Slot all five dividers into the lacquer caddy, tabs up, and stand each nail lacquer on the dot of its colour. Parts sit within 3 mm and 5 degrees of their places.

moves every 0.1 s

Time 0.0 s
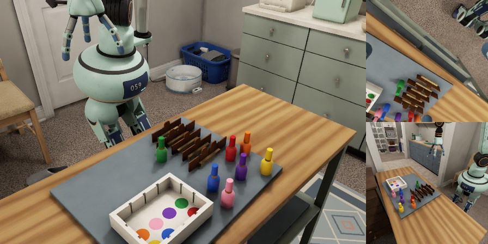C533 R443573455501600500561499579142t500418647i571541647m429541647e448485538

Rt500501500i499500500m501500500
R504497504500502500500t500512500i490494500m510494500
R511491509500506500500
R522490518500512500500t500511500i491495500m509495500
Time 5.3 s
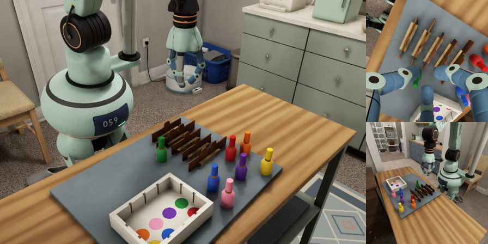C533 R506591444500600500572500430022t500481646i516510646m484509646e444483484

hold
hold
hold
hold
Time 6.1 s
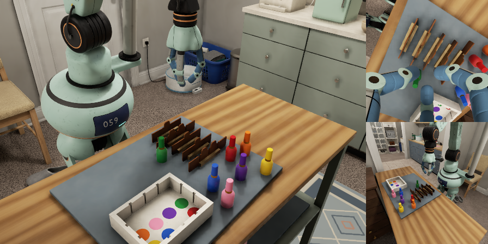C533 R506591445500600500573500431022t500481646i516510646m484509646e443483484

R496498508
R499504503
R500514500
R500525500
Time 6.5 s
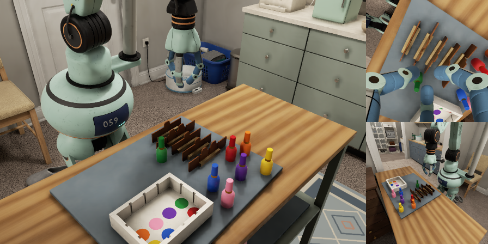C533 R505593447500600500573500432022t500481646i516510646m484509646e443482484

R500533500
R500537500
R500540500
R500541500
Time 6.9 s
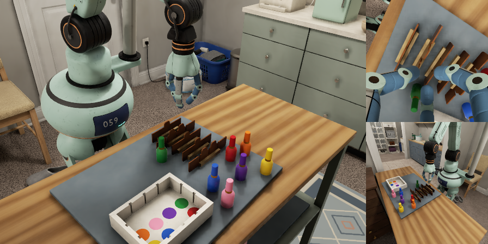C533 R505611447499600500573501432022t500481646i516510646m484510646e452485479

R501538500
R500535500
R500525500
R500516500
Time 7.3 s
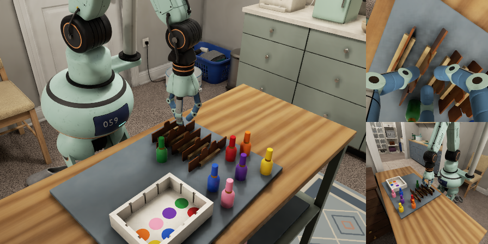C533 R505625447499600500573501432022t500481646i516510646m484510646e462490472

R500507500
hold
hold
R499504500500499499500
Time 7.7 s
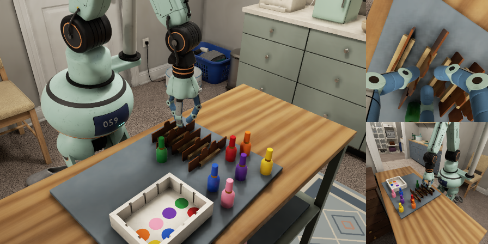C533 R505626447500600500573500432022t500481646i516510646m484510646e463491471

R499508500t500505500i496498500m504498500
R500509500
R500509500i496497500m504497500
R500507500t500505500i496497500m504497500
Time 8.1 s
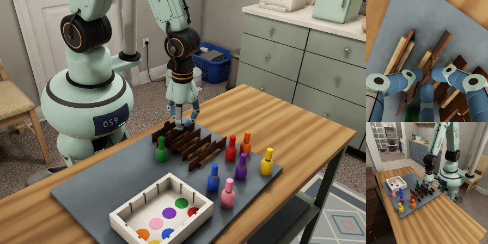C533 R505630447500600500574500432014t500485646i513508647m487508647e465493470

R500504500t500505500i496497500m504497500
Ri496498500m504498500
Rt500505500i495497500m505498500
Rt500499500i495497500m501500500
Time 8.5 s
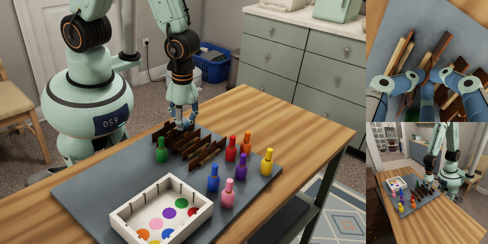C533 R505631447500600500574500432006t500489647i510506647m491506647e466493469

Ri495497499
Rt500507496i492495495m508494495
Rt500521489i478487482m523486483
Rt500531480i468481468m534480469
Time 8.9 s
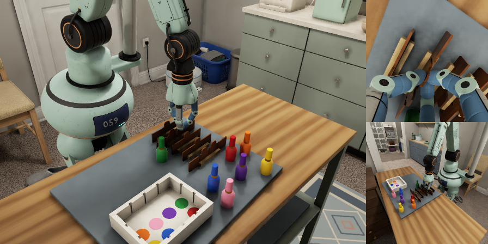C533 R505631447500600500574500432000t500491646i505504646m494504646e466493469

Rt500532477i465479463m535479464
R500498500i466479464
R500491500
R500481500
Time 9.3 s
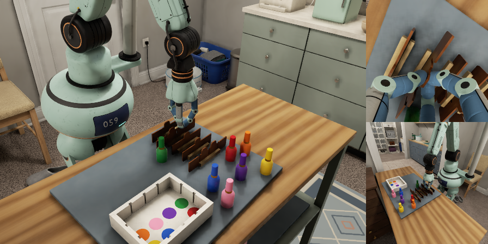C533 R505628447500600500574500432000t500492646i505505645m495504645e465492470

R500467500
R499455498
R498451488
R496456475
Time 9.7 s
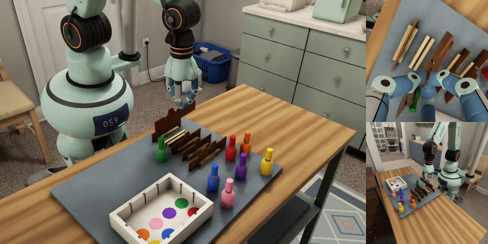C533 R504609443501600500574499432000t500492646i505505645m495505645e453486477

R495469460
R494483448501500500500
R493494443
R493499442500501500500
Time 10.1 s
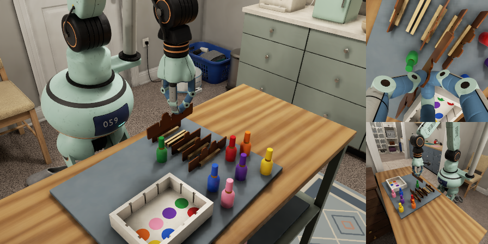C533 R501602424501600502574500432000t500492646i505505645m495505645e452487473

R492501442500501500500
R492502441501500500500
R493508442
R493517442
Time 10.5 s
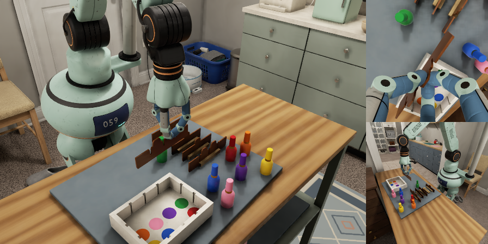C533 R498603399502600504573501432000t500492646i505505645m495505645e456494458

R493527442500500500500
R494533447
R495529460
R497519475499501500500
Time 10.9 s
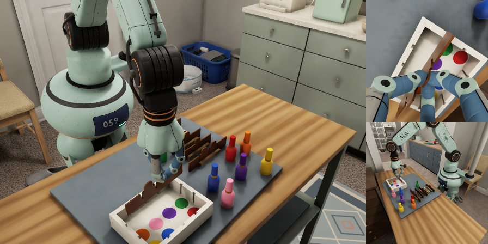C533 R494616375502600505573502432000t500492646i505505645m495505645e460507440

R499509488
R500503497
hold
hold
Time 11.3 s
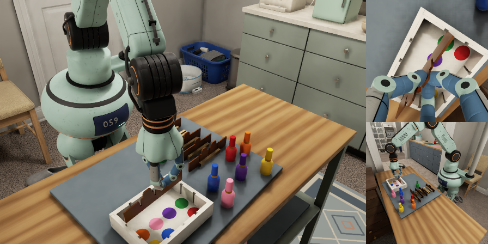C533 R494618373502600504573501431000t500492646i505505645m495505645e461510438

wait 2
R500501500
R501503500500499499500
R501505501
R501506501
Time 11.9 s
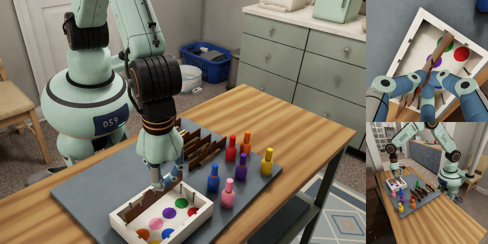C533 R494619373503600504573501432000t500492646i505505645m495505645e461510437

R501506500
R500505499
R499504499
R499505500499500500500
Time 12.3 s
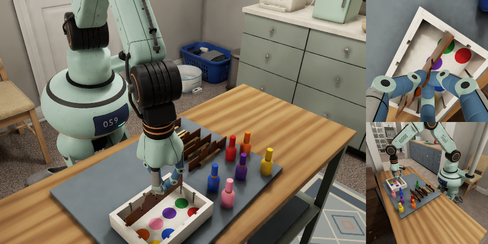C533 R495621373503600504573501432000t500492646i505505645m495505645e461511437

R500505500
R501505500499500501500
R501506501499500501500
R501506501499500501500
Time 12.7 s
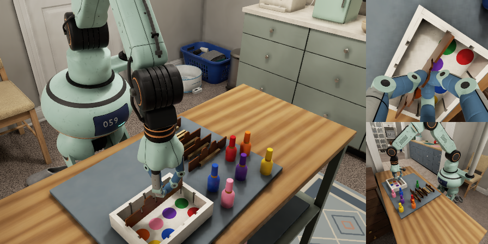C533 R495624373502600502573500432000t500492646i505505645m495504645e462511436

R501505501498500501500
R500505501
R500505501499500501500
R500506500
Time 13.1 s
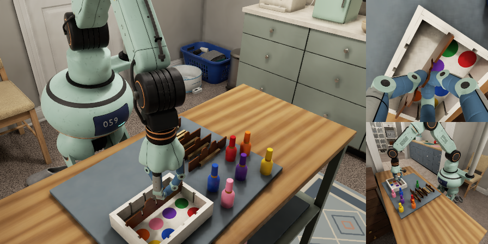C533 R495626374501600501573500432000t500492646i505505645m495505645e463512436

R501506500499500501500
R500506500t500516490i480488485m520488485
R500505500t500499500i499500500m501500500
R500504500t500498500i502501500m498501500
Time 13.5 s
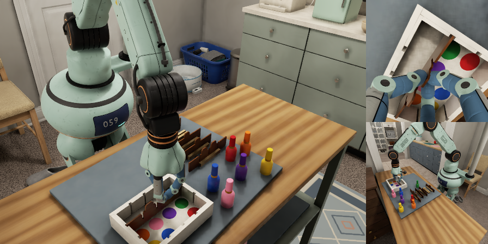C533 R495629374499600500573500432000t500491646i505505646m494505646e464513436

Rt500496500i503502500m497502500
R501500500t500495500i506503500m495502500
Rt500494500i506502500m495502500
Rt500497500
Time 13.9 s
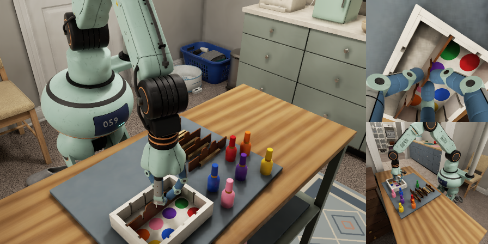C533 R495629374499600500573500432011t500485646i510508646m490507646e464513435

hold
Ri502500500m498500500
hold
R500495500
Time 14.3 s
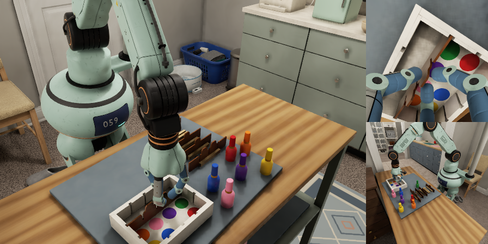C533 R495629374499600500573500432015t500484646i513508646m487508646e464513435

R500486500t500498500i502501500m498501500
R504478507t500497500i503502500m497502500
R510474517m497502501
R518480530
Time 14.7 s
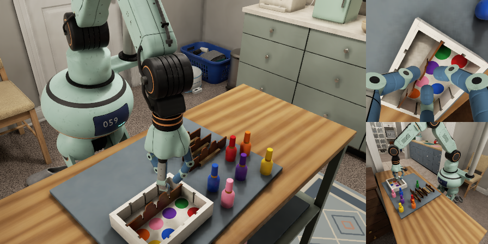C533 R498620379500600499573500432021t500481646i516509646m484509646e463508440

R526491541
R530498547
R531500550
R530500550
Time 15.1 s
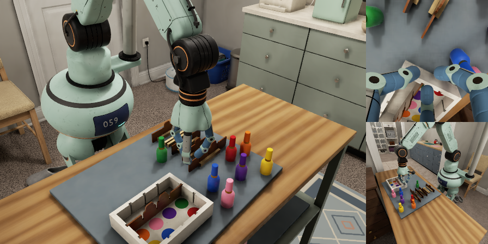C533 R511618399499600499573500432022t500481646i516510646m484510647e467502451

R530500550501500499500
R530506548
R529514547
R524518539
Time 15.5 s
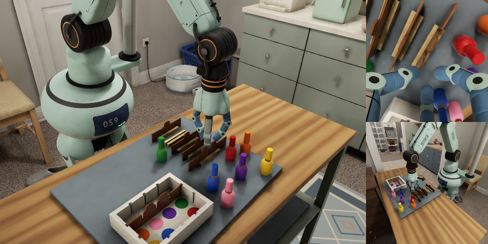C533 R523621418500600499573500432022t500481646i516510646m484510647e472501459

R516516526
R508510513
R503504505
R501501501
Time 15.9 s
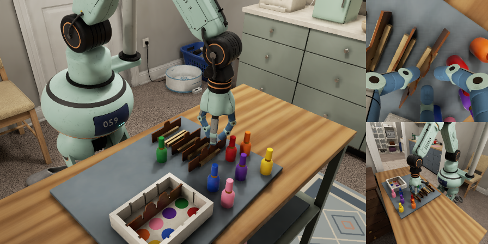C533 R528626426500600500573500432022t500481646i516510646m484510647e476502461

hold
hold
R500502499
R500507499m501499500
R500510500t500504501i497498501m505497500
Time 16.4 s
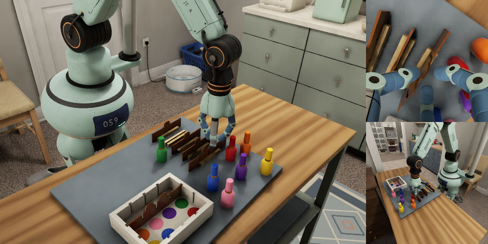C533 R528627425500600500573500432022t500481646i516510646m484510647e477503460

R500509500
R500508500500500499500t500505500i496498500m505497500
R500505500t500506500i495497500m505497500
R500503500t500506500i495497500m505497500
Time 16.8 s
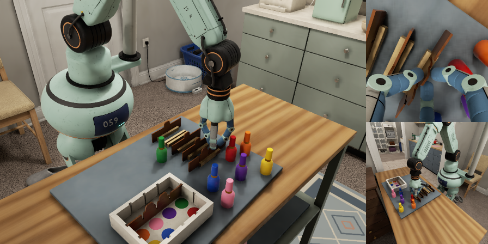C533 R528631425501600500573500432010t500488647i512507647m490506647e478505459

Rt500505500i495497500m505497500
Rt500501499i495497499m501499499
Rt500500499i494496499
hold
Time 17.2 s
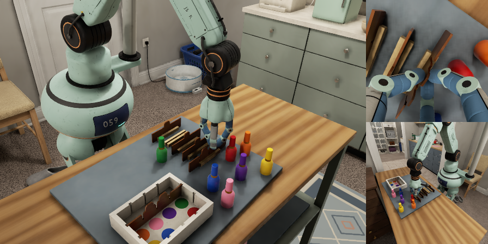C533 R528631425501600500573499432005t500488647i508505647m491505647e478505459

Rt500516492i485491489m518489489
Rt500527483i473484476m531482475
Rt500534475i466479463m537478462
Rt500532476m535479463
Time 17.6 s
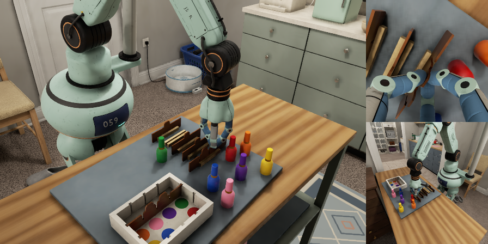C533 R528631425501600500573499432000t500491646i505504646m495504645e478505459

R500494500t500531477m535479464
R500485500
R499472498
R497459494
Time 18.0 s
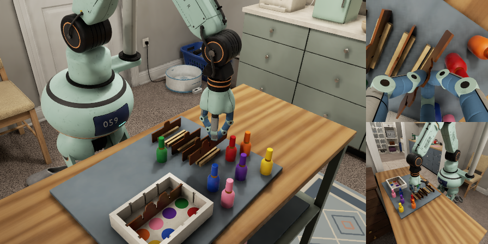C533 R528622425501600500573499432000t500491646i505504646m495504645e475502461

R492457482
R486465467501500500500
R481478455
R479491448501500500500
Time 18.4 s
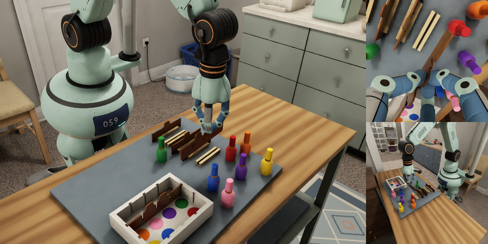C533 R521609409501600501573500432000t500491646i505504646m495504645e467498460

R478498446501501500500
R477500446
R477501446500500500500
R478503447501500499500
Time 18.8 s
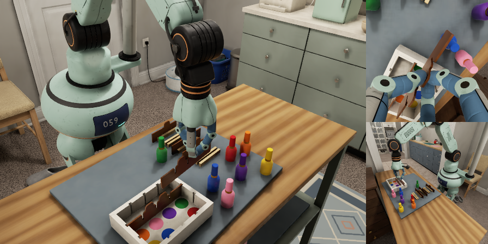C533 R511609385502600503573501432000t500492646i505504646m495504645e466504448

R478509449
R480518453
R485521465
R491519478500500500500
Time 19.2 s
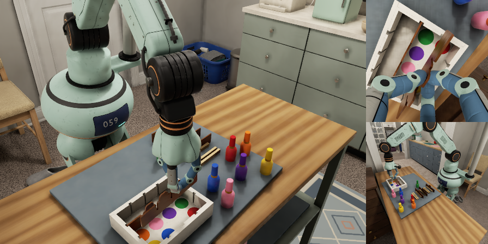C533 R503616367503600504573501431000t500492646i505504646m495504645e464514435

R497511491
R499504498
hold
R500500500
